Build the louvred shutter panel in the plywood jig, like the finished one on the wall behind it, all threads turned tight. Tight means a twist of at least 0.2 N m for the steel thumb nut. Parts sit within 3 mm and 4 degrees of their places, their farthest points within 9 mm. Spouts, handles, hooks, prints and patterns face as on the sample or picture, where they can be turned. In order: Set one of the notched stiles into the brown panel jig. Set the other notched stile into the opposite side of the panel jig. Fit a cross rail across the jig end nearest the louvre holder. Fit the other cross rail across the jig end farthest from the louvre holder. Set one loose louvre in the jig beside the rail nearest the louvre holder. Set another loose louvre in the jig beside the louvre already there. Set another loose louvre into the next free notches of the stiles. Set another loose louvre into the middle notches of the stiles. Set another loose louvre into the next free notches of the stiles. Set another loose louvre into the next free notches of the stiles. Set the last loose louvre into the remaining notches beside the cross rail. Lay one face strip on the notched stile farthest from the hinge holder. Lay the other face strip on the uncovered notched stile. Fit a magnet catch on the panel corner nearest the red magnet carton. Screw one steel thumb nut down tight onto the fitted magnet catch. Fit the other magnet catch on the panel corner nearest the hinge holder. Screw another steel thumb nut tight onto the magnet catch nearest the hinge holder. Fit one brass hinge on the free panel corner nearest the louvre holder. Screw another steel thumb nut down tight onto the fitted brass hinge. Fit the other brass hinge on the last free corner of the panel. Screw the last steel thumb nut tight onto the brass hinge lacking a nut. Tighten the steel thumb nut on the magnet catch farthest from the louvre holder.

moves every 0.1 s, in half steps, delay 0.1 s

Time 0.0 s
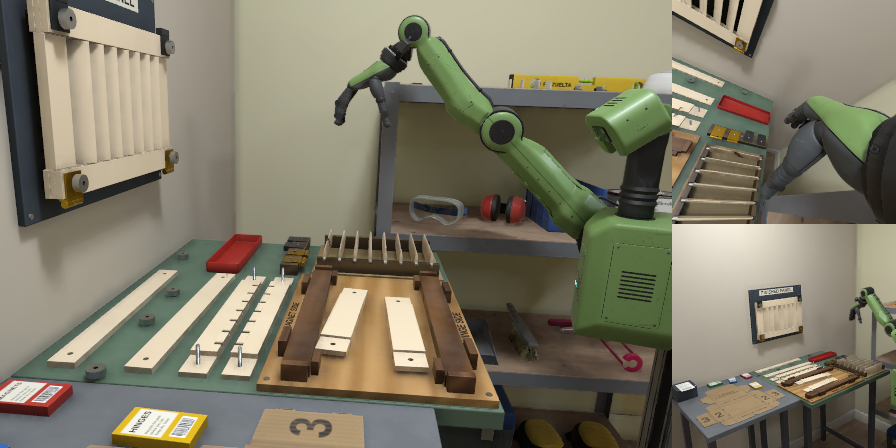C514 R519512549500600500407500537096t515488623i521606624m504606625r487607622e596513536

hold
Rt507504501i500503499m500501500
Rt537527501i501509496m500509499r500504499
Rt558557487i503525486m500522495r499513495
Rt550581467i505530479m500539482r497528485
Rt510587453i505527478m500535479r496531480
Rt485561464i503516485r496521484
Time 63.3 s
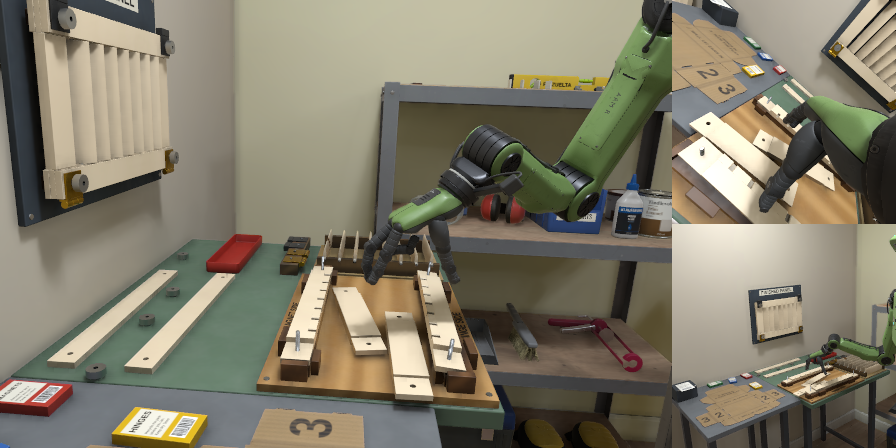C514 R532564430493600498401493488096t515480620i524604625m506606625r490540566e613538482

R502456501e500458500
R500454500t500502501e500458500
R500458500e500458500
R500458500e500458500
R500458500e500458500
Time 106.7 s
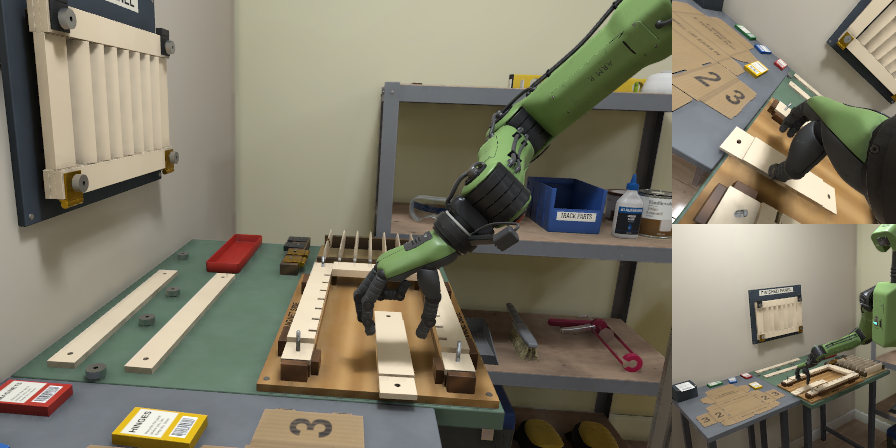C514 R525577412493600502400493505056t515512624i524582625m506582625r490540566e584513476

hold
hold
hold
R502508501
R503518503499498497500
R502528501499498496500
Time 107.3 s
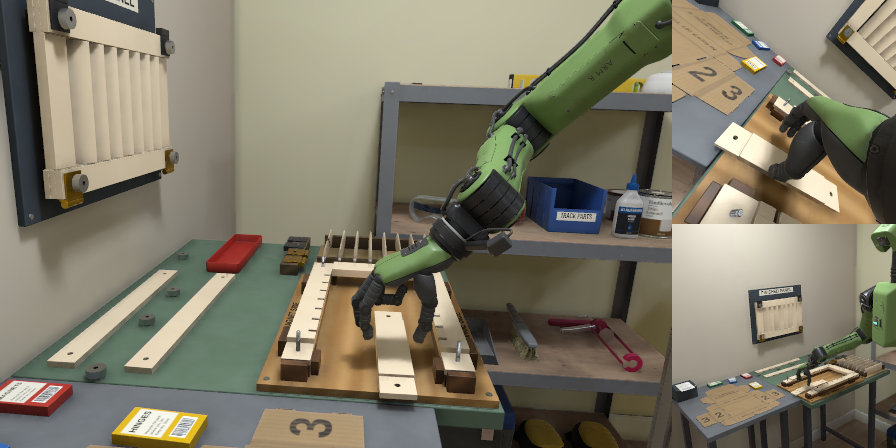C514 R525580414493600501400493506056t515512624i524582625m506582625r490540566e585512476

R500534500499500496500
R500532500499500496500
R500530500499500496500
R500520500
R500512500
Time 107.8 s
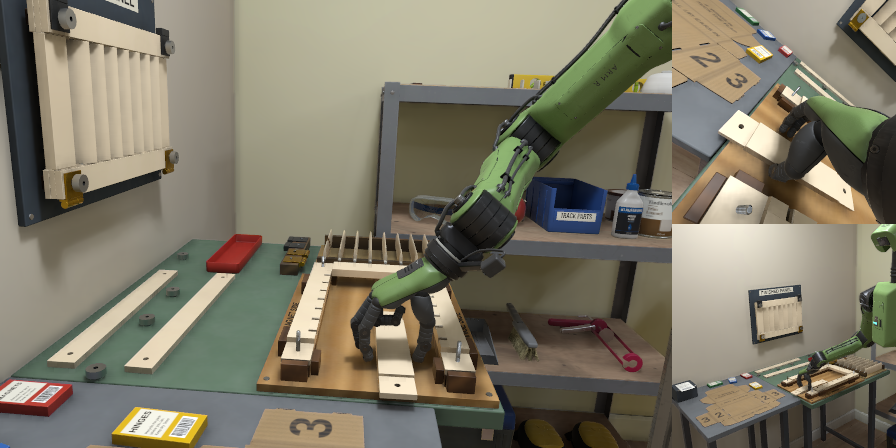C514 R525588414497600501400497505056t515512624i524582625m506582625r490540566e588517474

hold
hold
hold
Rt502498500
Rt502503500i500496500m500496500
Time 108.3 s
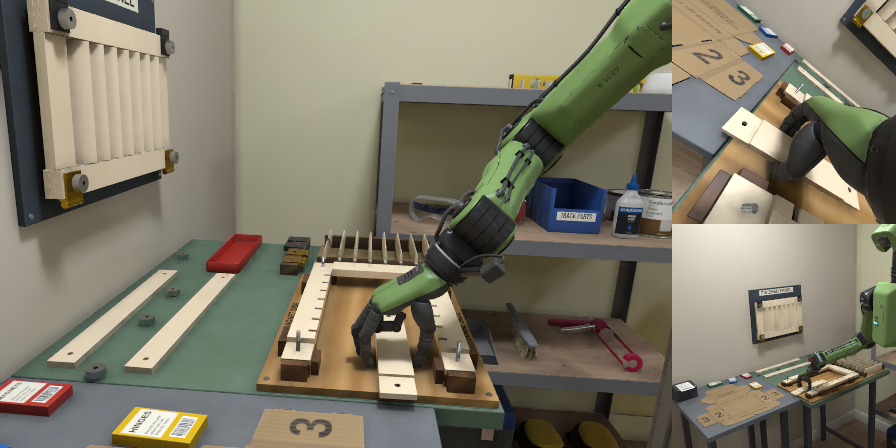C514 R526589413498600500400498505054t513514624i524582625m506582625r490540566e589518473

Rt502504500i500495500m500495500
Ri500495500m500495500
Rt502504501i500495500m500495500
Ri500495500m500495500
Rt502499501i500499500m500499500
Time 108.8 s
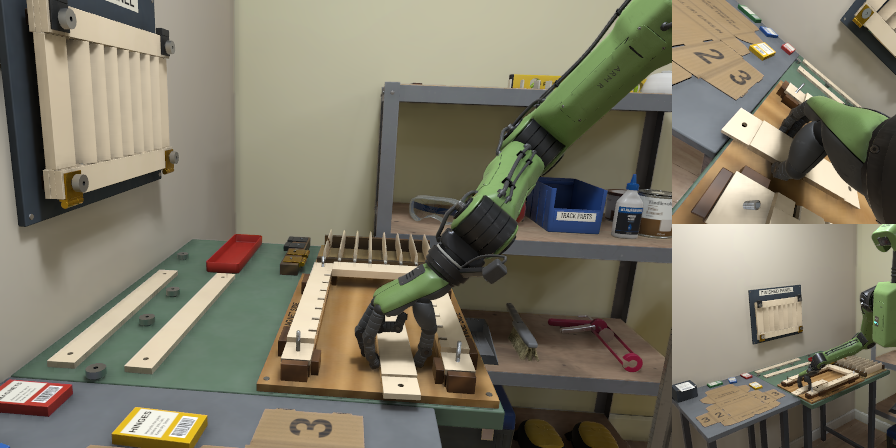C514 R526589413498600500400498505046t513516624i524576625m506577626r490540566e589518473

Rt503513498i499495499m500494498r500500499
Rt505526494i498488498m499488496r500500497
Rt506537489i498482496m499482494
Rr500500497
Rt506537489i499481496m500481494r500500497
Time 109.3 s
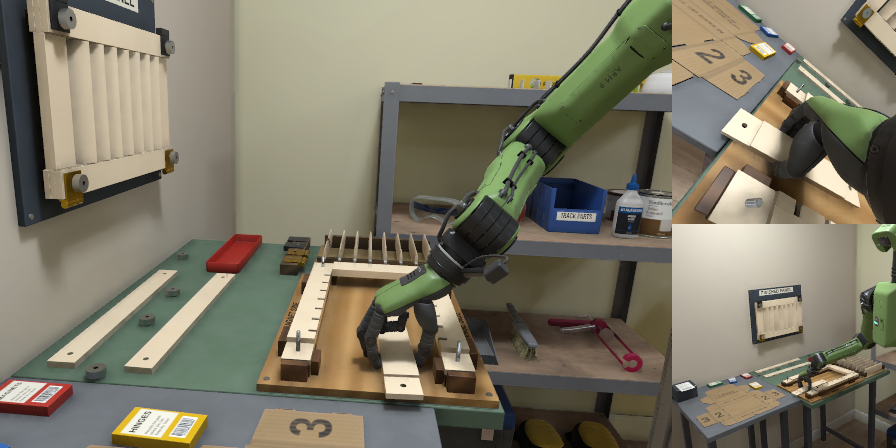C514 R527589413498600500400498505042t512518624i523574625m506575625r490540563e589518473

hold
Rt507537488r500500497
R489500507m499482494
R489488507503500503500r500501497
R490474505505500504500
